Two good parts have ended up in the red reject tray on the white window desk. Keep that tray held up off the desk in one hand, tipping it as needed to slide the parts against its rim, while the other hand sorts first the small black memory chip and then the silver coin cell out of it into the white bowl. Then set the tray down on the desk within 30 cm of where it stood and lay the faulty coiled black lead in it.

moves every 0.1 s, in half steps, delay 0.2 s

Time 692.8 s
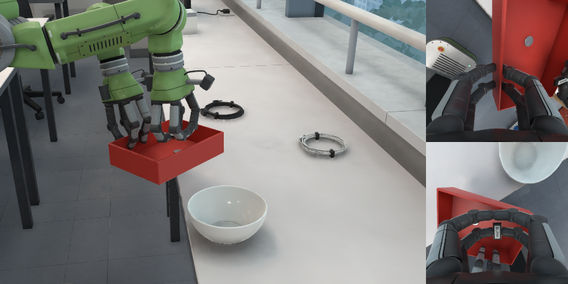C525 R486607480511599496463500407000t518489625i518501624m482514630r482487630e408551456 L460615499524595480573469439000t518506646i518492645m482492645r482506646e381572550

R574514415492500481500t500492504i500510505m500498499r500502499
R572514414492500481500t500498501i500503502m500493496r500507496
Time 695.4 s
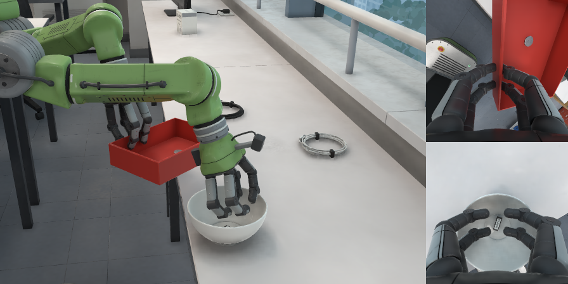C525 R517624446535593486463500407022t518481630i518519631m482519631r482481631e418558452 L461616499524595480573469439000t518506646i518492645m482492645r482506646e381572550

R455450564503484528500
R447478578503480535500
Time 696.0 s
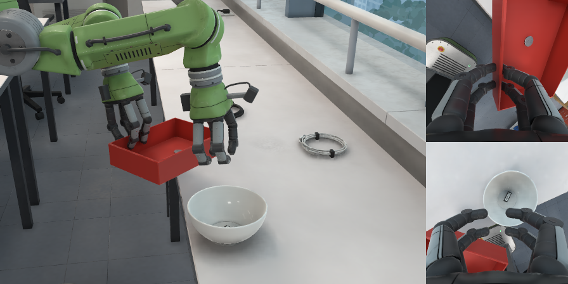C525 R506607462515599492477495403027t518478630i518522631m482521631r482478631e420550455 L461616499524595480573469439000t518506646i518492645m482492645r482506646e381572550

R442492581506480535500e529464525 Le499502502
R442492581506480535500
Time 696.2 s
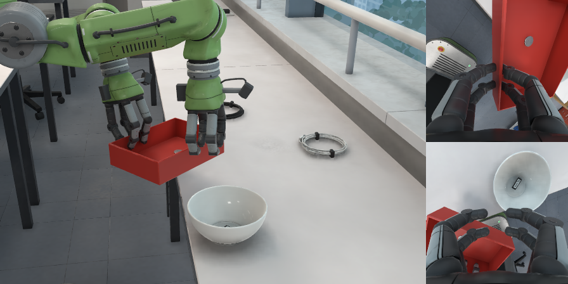C525 R500607470503600494484494401027t518479630i518522631m482521631r482478631e423547457 L461616499524595480573469439000t518506646i518492645m482492645r482506646e381572550

R444492578506482535500
R448494573504482534500
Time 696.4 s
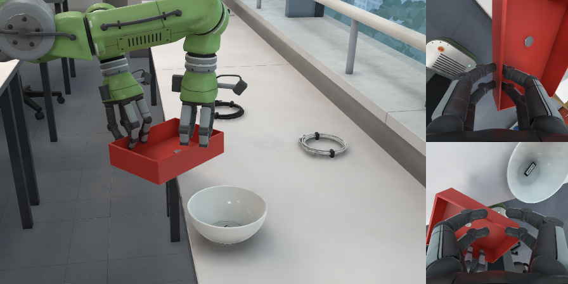C525 R494606479492600495492494401027t518479630i518522631m482521631r482478631e425544460 L460616499524595480573469439000t518506646i518492645m482492645r482506646e381572550

R454494566505484529500
R466496547504488521500
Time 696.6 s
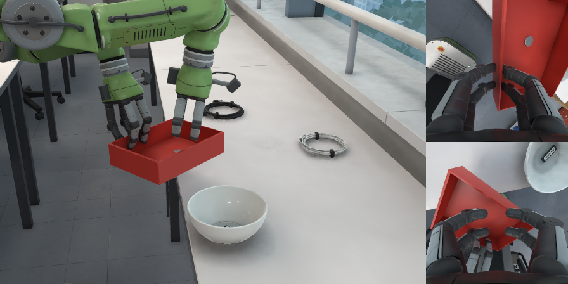C525 R488606486480598495499495400027t518479630i518522631m482521631r482478631e428541463 L460616499524595480573469439000t518506646i518492645m482492645r482506646e381572550

R478496528502494514500
R487498513
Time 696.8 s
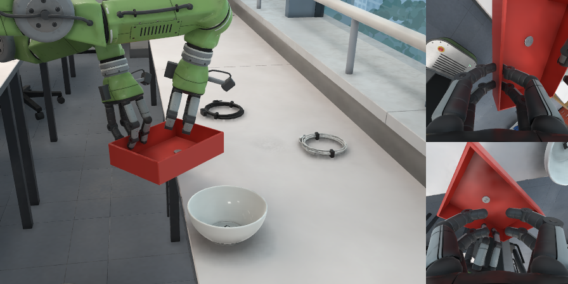C525 R484605492472596495504496400027t518479630i518522631m482521631r482478631e431539466 L460616499524595480573469439000t518506646i518492645m482492645r482506646e381572550

hold
hold
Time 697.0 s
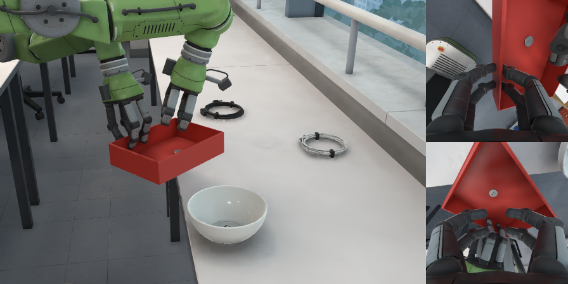C525 R481605497466594495508497400027t518479630i518522631m482521631r482478631e432538468 L461616499524595480573469439000t518506646i518492645m482492645r482506646e381572550

hold
R495508504
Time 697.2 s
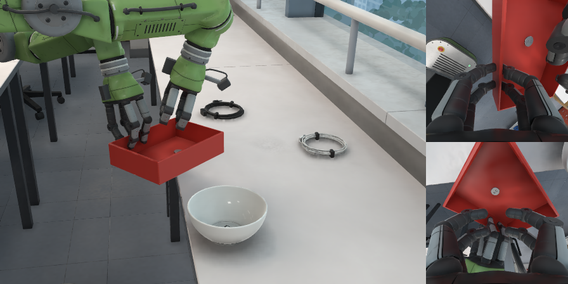C525 R480605497465593495509498400027t518479630i518522631m482521631r482478631e433537468 L460615499524595480573469439000t518506646i518492645m482492645r482506646e381572550

R492522507
R494544505
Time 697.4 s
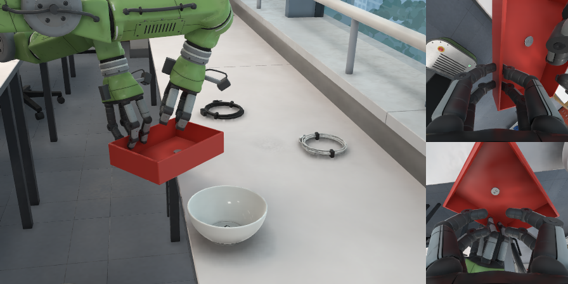C525 R480605497465593495508498400027t518479630i518522631m482521631r482478631e433537468 L460615499524595480573469439000t518506646i518492645m482492645r482506646e381572550

R495558504500500497500
R497558500
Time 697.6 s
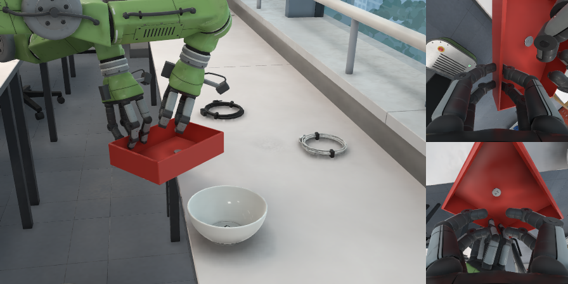C525 R479608498464593495508498400027t518479630i518522631m482521631r482478631e432539468 L460616499524595480573469439000t518506646i518492645m482492645r482506646e381572550

R498548499t500503500i500497500m500497500r500503500
R501536498t500509500i500491500m500492500r500509500
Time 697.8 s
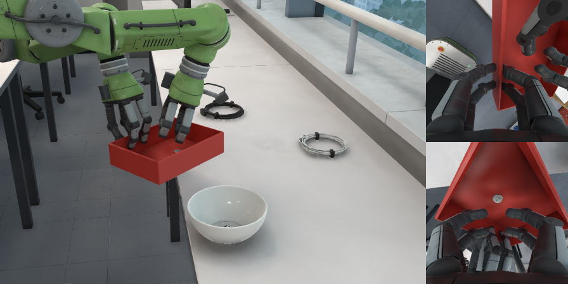C525 R479613498465593494509497400027t518479630i518522631m482521631r482478631e433542469 L460615499524595480573469439000t518506646i518492645m482492645r482506646e381572550

R498526499t500502500i500497499m500498499r500503499
R498512499t500506497i500489495m500490495r500510495 Li500534478m500534478r500462470
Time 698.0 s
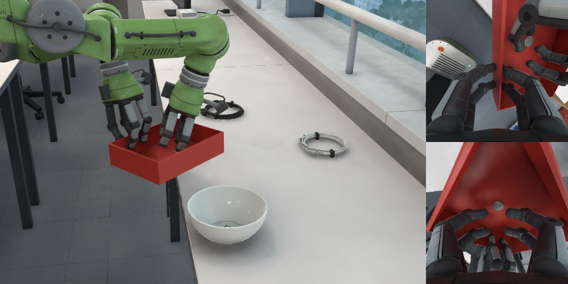C525 R479619498465594494509497400024t518480630i518520631m482520631r482480631e433545469 L461615499524595480573469439000t518506646i518492645m482492645r482506646e381572550

Rt500501500i500496500m500496500r500504500
Rt500502501
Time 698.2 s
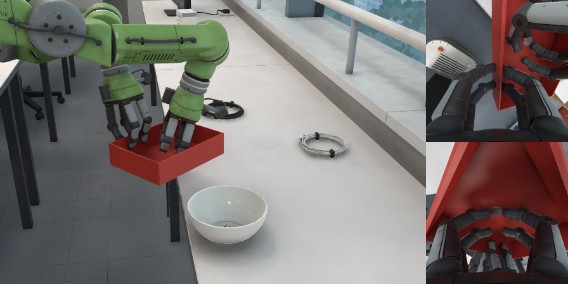C525 R479621498465594494508497400016t518484630i518516630m482517630r482484630e433546469 L460616499523595480573469439000t518506646i518492645m482492645r482506646e381572550

R497500500t500497501i500501501m500498503r500502503
Rt500505496i500491494m500492495r500508495
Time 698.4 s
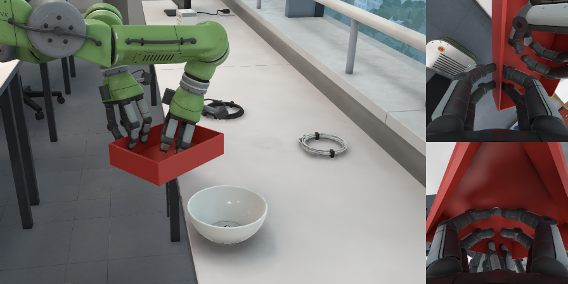C525 R479622498466594495508497400014t518484630i518514630m482512629r482488629e433547469 L460616499523595480573469439000t518506646i518492645m482492645r482506646e381572550

Rt500509494i500485490m500487491r500513491
Rt500510496i500486493m500490494r500510494
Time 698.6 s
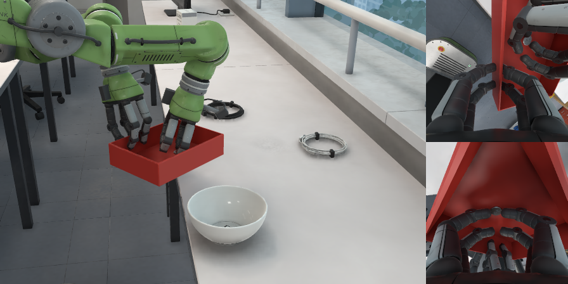C525 R479622498466594495508497400014t518484630i518514631m482512631r482489631e433547469 L460616499523595480573469439000t518506646i518492645m482492645r482506646e381572550

Ri500485493m500493497r500507497
R498498499t500511495i500484492m500492497r500508497
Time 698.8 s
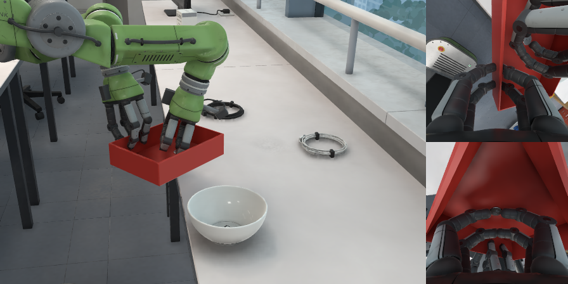C525 R479622498466594495508497400014t518484630i518514630m482506626r482494627e433547469 L460616499523595480573469439000t518506646i518492645m482492645r482506646e381572550

R497488500t500511494i500483491m500492496r500508496
R497476500t500510494i500485491m500493496r500507496
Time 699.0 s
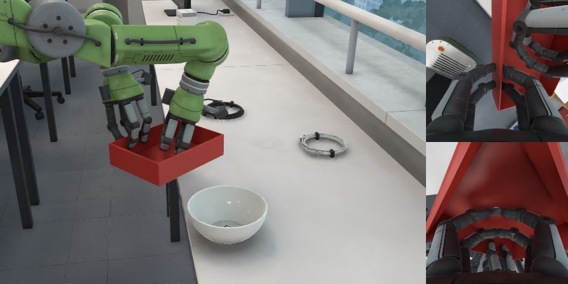C525 R479622498466594495508497400014t518485631i518514631m482506627r482494627e433547469 L460616499523595480573469439000t518506646i518492645m482492645r482506646e381572550

R497454500t500509495i500486492m500494497r500506497
R497434498t500508495i500488493m500496497r500504497
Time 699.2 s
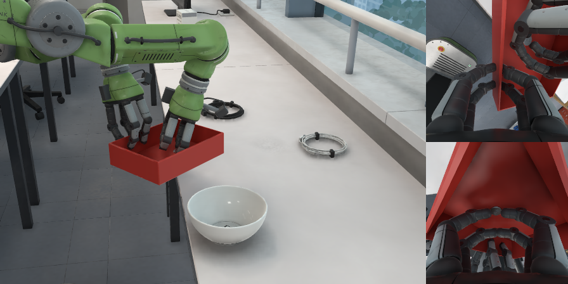C525 R479620498466594495508497400013t518485631i518514631m482506628r482494628e433546469 L461615499523595479573469439000t518506646i518492645m482492645r482506646e381572550

R506426482
R518432461500500503500
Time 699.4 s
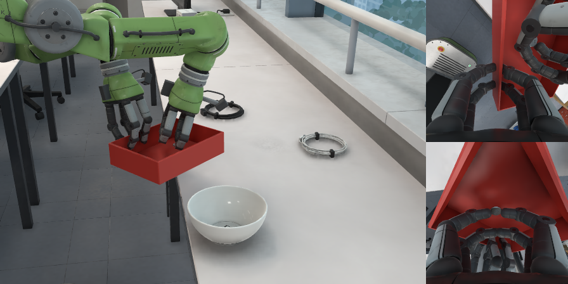C525 R479617498466594495508497400013t518484631i518514631m482506628r482494628e432545468 L461615499523595480573469439000t518506646i518492645m482492645r482506646e381572550

R532462433r500505497
R542492414500500503500t500509495i500487492m500495497e528490474
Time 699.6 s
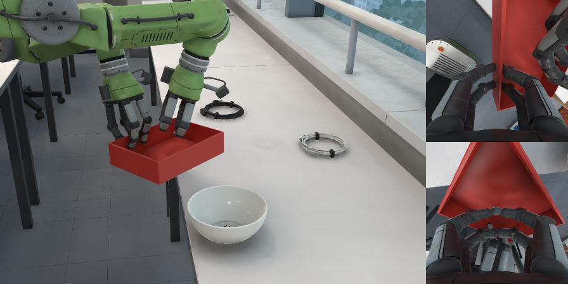C525 R480608496466594495508498400013t518484631i518514631m482506627r482494627e431541468 L460615499524595479573469439000t518506646i518492645m482492645r482506646e381572550

R548510403500500503500e532500472
R549512401e538498471
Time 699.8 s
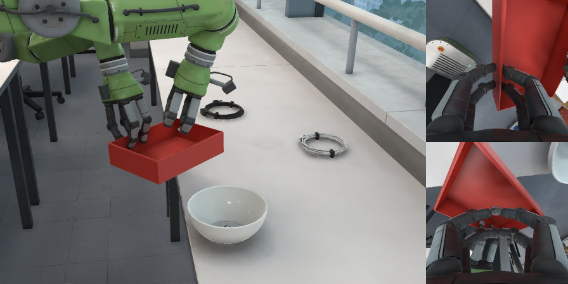C525 R484605489465594495508498400013t518484631i518514631m482506627r482494627e433537466 L460615499524595479573469439000t518506646i518492645m482492645r482506646e381572550

R546510402502500501500e539504470 Le500498500
R545510403e540510468 Le500496500
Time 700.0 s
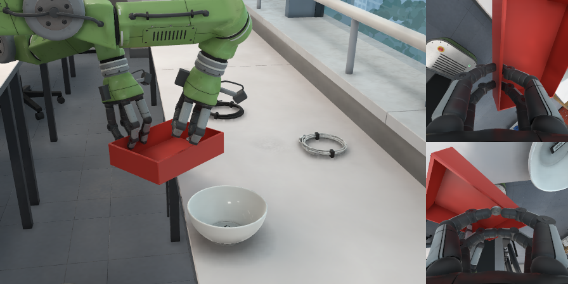C525 R488606481464593496508499400013t518484631i518514631m482506627r482494627e436538463 L460616499524595480573469439000t518506646i518492645m482492645r482506646e381573550

R547512404500500500500
R545516406t500508495i500488493m500496498r500504498
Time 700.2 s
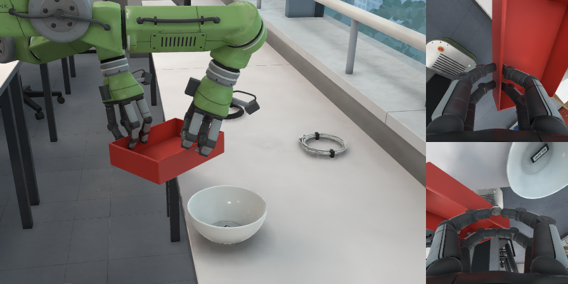C525 R494607469463593497508500400013t518484631i518514631m482506627r482494627e440538460 L461615499524595480573469439000t518506646i518492645m482492645r482506646e381573550

R539534421500500500500
R530554439
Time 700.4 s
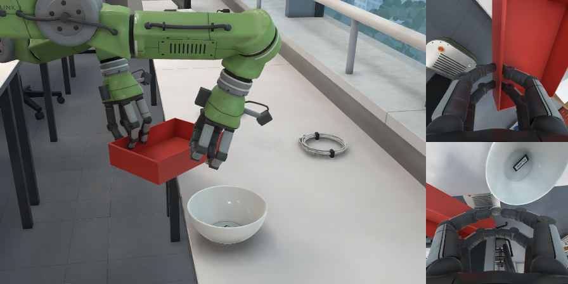C525 R499609459463593497508500400013t518484631i518514631m482506627r482494627e445538456 L460616499524595480573469439000t518506646i518492645m482492645r482506646e381572550

R516572467
R505580486
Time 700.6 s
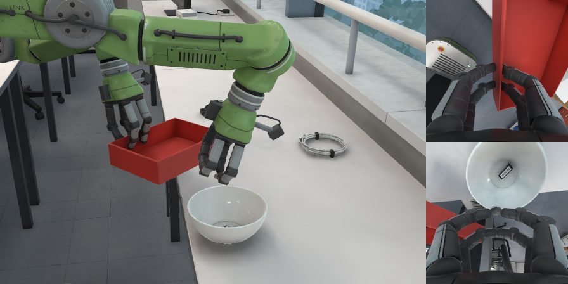C525 R503613451462592498508501400013t518484631i518514631m482506627r482494627e450538453 L460616499524595480573469439000t518506646i518492645m482492645r482506646e381572550

R498576499
R498562503
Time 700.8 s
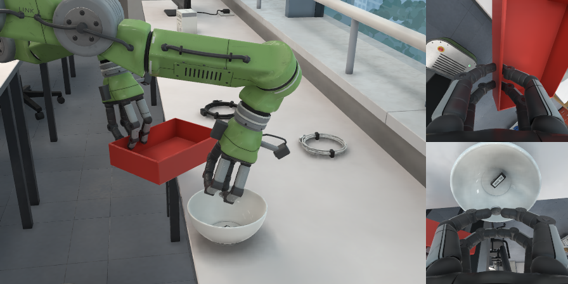C525 R504621448461592498508501400013t518484631i518514631m482506627r482494627e453541451 L461616499524595480573469439000t518506646i518492645m482492645r482506646e381572550

R499544504
R498530503t500506496i500491495m500497498r500503498
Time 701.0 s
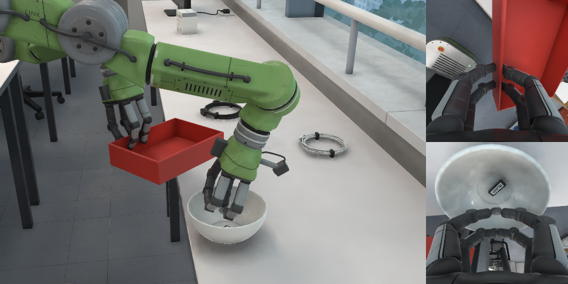C525 R504628448461592498508501400013t518484631i518514631m482506627r482494627e455544451 L461615499524595480573469439000t518506646i518492645m482492645r482506646e381572550

R498514503t500502499i500497499m500499500r500501500
Rt500499500i500501500m500501500r500499500
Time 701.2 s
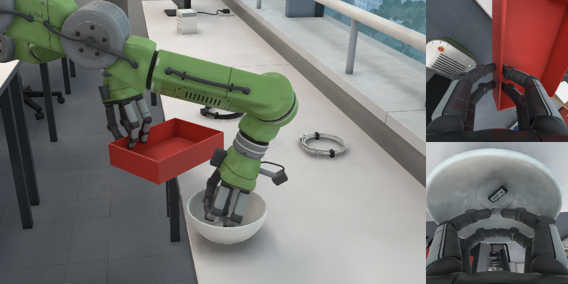C525 R504632448462592497508501400013t518484631i518514631m482506627r482494627e456546451 L460615499524595480573469439000t518506646i518492645m482492645r482506646e381572550

Rt500498500
Rt500497500i500503500m500502500r500498500
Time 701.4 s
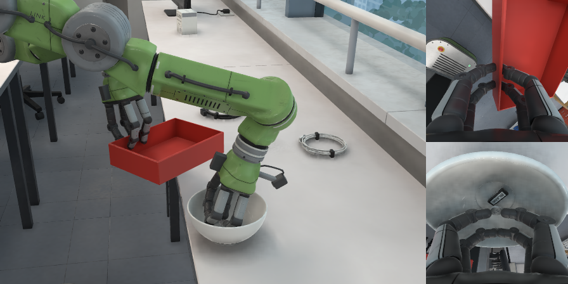C525 R504634448462593497508500400013t518484631i518514631m482507628r482494628e456547451 L461616499524595480573469439000t518506646i518492645m482492645r482506646e381572550

Rt500496500i500505500m500508501r500492501
Rt500498500m500509502r500491502
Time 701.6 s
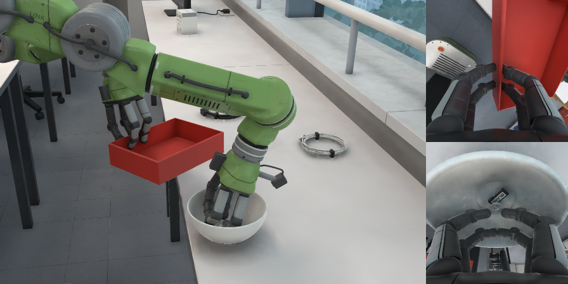C525 R504634448463593497508500400015t518483631i518514631m482508628r482493628e456547451 L461616499524595480573469439000t518506646i518492645m482492645r482506646e381572550

Rm500508502r500492502
Rm500505502r500495502
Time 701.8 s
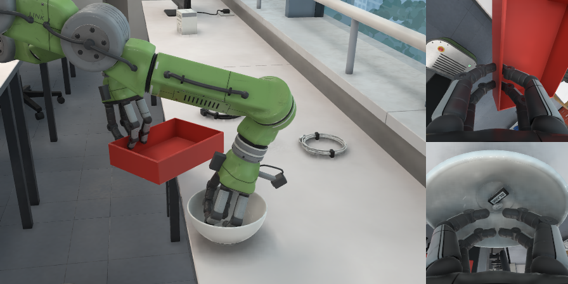C525 R504634448463593497508500400020t518481631i518517631m482511628r482489628e456547451 L461616499524595480573469439000t518506646i518492645m482492645r482506646e381572550

Rt500501499r500497501
hold
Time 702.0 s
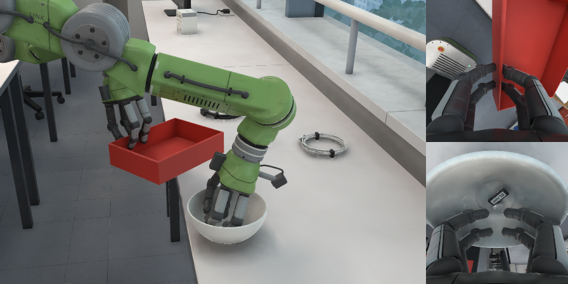C525 R504634448463593497508500400022t518480631i518519631m482516629r482484630e456547451 L461616499524595480573469439000t518506646i518492645m482492645r482506646e381572550

Ri500500499
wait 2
R498488499 L504502505500498500500
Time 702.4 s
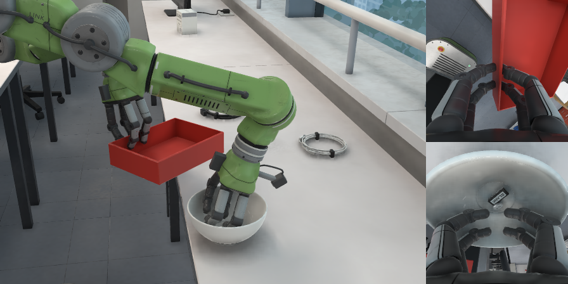C525 R504634448463593497508500400021t518481630i518519631m482518630r482482630e456547451 L461616499524595480573469439000t518506646i518492645m482492645r482506646e381572550

R498474499 L513504513500494500500
R499450502 L527510524500486500500
R497428500 L541514535501478498500
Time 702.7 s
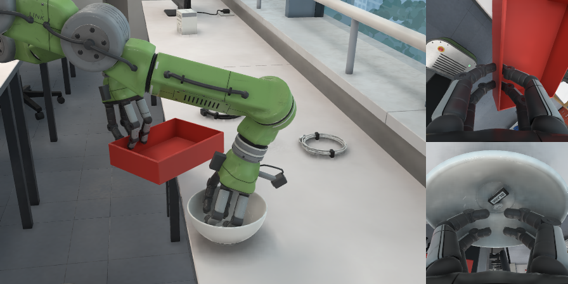C525 R504633448463593497508500400021t518481630i518519630m482518630r482482630e455547451 L461616499523595480573469439000t518506646i518492645m482492645r482506646e381572550

R500408497 L556520549503470500500
R501400488 L565524556502466501500
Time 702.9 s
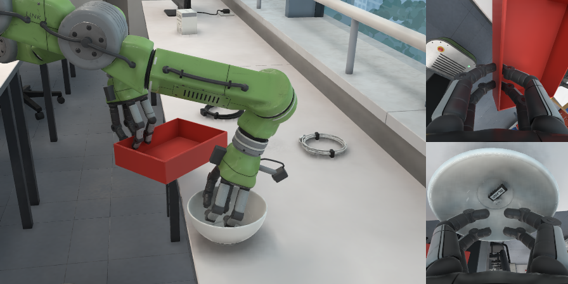C525 R504629448463593497508500400021t518481630i518519630m482518630r482482630e454546451 L464617501524595481576469442000t518506646i518492645m482492645r482506646e382572549

R508398473e509452489 L573526559502462501500e525500491
R514404455e519450482 L573528559503462500500e550496488
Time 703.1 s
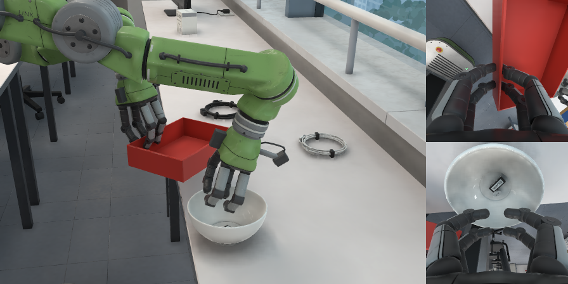C525 R505620448464593497508500400021t518481630i518519630m482518630r482482630e452543451 L469619506525595484581470450000t518506646i518492645m482492645r482506646e384573548

R521414440e530454475 L565530553503466500500e549496490
R524422430e536450470 L554534545503474500500e543500493
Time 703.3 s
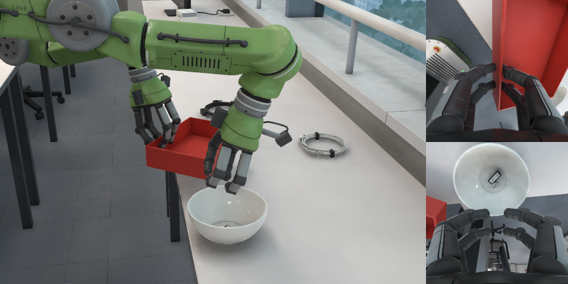C525 R505610445464593497508500400021t518481630i518519630m482518630r482482630e452538450 L477622512526596487587471461000t518506646i518492645m482492645r482506646e389573546

R527424427e539448467 L530540526501484498500e525502497
R527424427499500502500e540446465 L510542510e511504499
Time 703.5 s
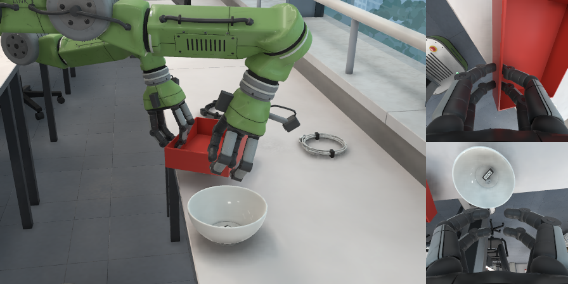C525 R508601439464593498508501400021t518481630i518519630m482518630r482482630e454533447 L484625518527596492592472472000t518506646i518492645m482492645r482506646e394572545

R522432433e536448467 L499534502501498498500e503504500
R516442444e532452472 L496522499e501504498
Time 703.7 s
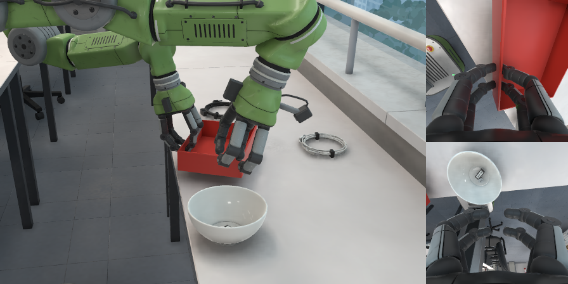C525 R511594432463593498508501400021t518481630i518519630m482518630r482482630e457528444 L488630521527596494594473478000t518506646i518492645m482492645r482506646e397572545

R512458461 L497510500e500502500
R508472476 Lt500480488i500527485m500527485r500469479e500502500
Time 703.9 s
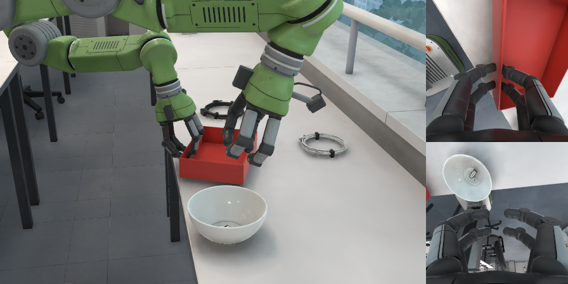C525 R513588426463593498508501400021t518481630i518519630m482518630r482482630e461523440 L488633521527596494594473478000t518506646i518492645m482492645r482506646e397573545

R503486490 Lt500493496i500510496m500510496r500488494
Lt500501500i500499500m500500501r500501500
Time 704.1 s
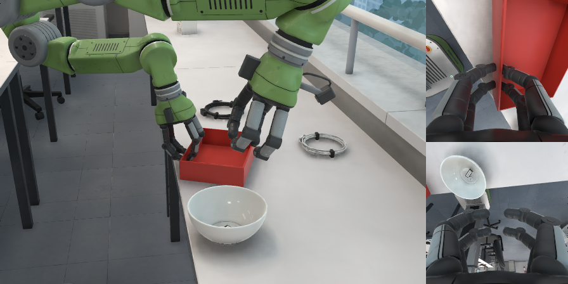C525 R515582420463593498508501400021t518481630i518519630m482518630r482482630e463519438 L489634521527596495594472478000t518506646i518492645m482492645r482506646e397573545

Lt500501500m500499500
Lt500501500i500498500m500498500r500501500
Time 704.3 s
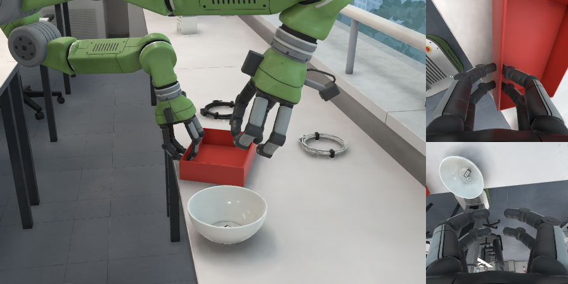C525 R516580418462593498508501400021t518481630i518519630m482518630r482482630e464517437 L489634521527596495594472478000t518507646i518492645m482492645r482506646e397573545

Lt500501499i500498500m500498499r500501499
Lt500505499i500494500m500494500r500506499
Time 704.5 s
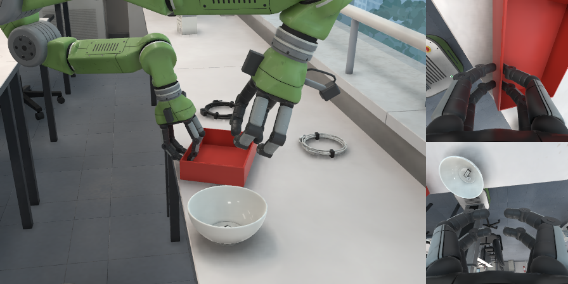C525 R516580418462593497508500400021t518481630i518519630m482518630r482482630e464517437 L489635521527596495594472478002t518509646i518491646m482491646r482509647e397573545

R496498502 Lt500511500i500490501m500490501r500511500
Lt500509501i500492501m500492501
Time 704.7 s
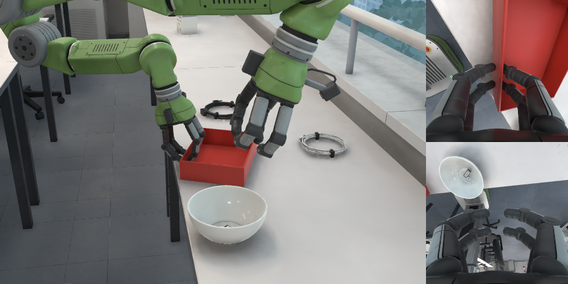C525 R516580418462593497508500400021t518481630i518519630m482518630r482482630e464517437 L489635521527596495594472478004t518509646i518490646m482490646r482509646e397573545

Lt500505501i500496501m500496501r500506501
hold
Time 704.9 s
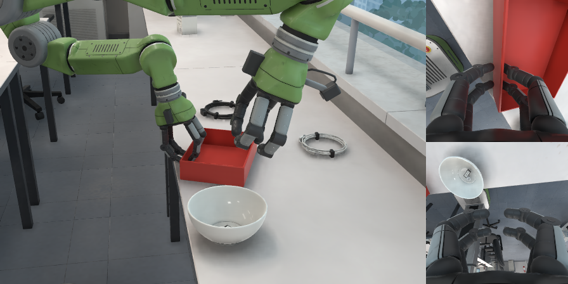C525 R516581418462593497508500400021t518481630i518519630m482518630r482482630e464517437 L488635521527596495594472478013t518514646i518485646m482485646r482514646e397573545

hold
hold
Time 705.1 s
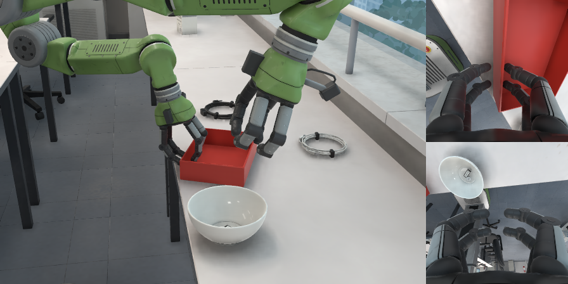C525 R516581418462593497508500400021t518481630i518519630m482518630r482482630e464517437 L488635521527596495594472478022t518519647i518481647m482481647r482519647e397573545

hold
hold
R496496505
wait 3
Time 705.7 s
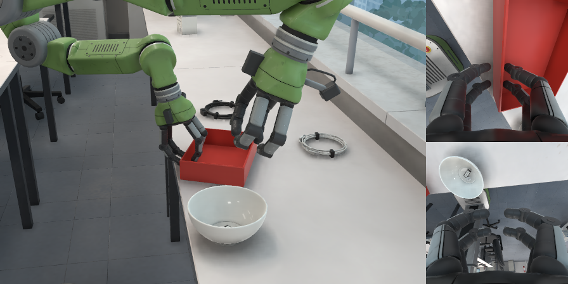C525 R516580419462593497508500400021t518481630i518519630m482518630r482482630e464517437 L488635521527596495594472478022t518519647i518481647m482481647r482519647e397573545

R497498500 L497488500
L497470500t500503500i500497500m500497500r500502500
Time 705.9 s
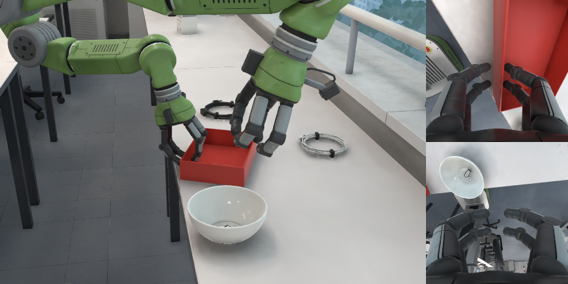C525 R516580419462593497508500400021t518481630i518519630m482518630r482482630e464517437 L488635521527596495594472478022t518519647i518481647m482481647r482519647e397573545

L499444502t500508500i500491500m500491500r500508500
L501424508499498502500t500513500i500486500m500486500r500513500
